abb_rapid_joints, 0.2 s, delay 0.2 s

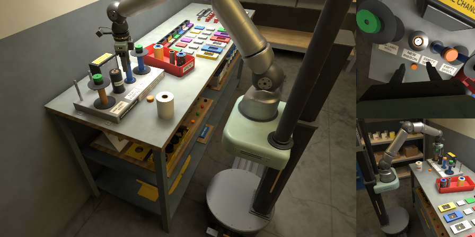R joints -1 35 11 79 -7 66 -13, 625 83 1047, 1 0 -100, 44 -90 0, 56. Torso joints 536. Base. Camera 24 815 1546, 32 -67 -67, -91 -42 -1
MoveAbsJ [-0.8,34.6,11.2,79.3,-6.8,66.5,-13.4], vmax, fine, tool0;
g_MoveTo 56.1;
Set_torso [535.6];
Set_base [0.0,0.0,0.0];

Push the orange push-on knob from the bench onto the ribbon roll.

MoveAbsJ [1.0,28.8,10.5,99.3,-6.0,52.4,-12.0], vmax, fine, tool0;
Set_base [0.0,-0.2,0.0];
